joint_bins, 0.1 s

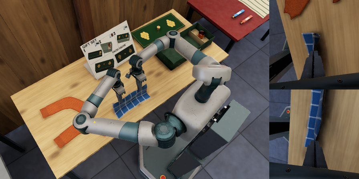R joints 75 21 -84 112 92 -93 10, 448 -19 103, -25 4 -97, 95 -17 -25, 2. L joints 75 35 -82 113 91 -100 -22, 478 148 103, -25 4 -97, 95 -17 -25, 2. Torso joints 716. Base. Camera -7 598 1435, 31 -38 -87, -73 -69 4

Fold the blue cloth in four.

124 125 128 105 135 125 109 11 127 119 125 103 132 125 113 8 128 128 128 128
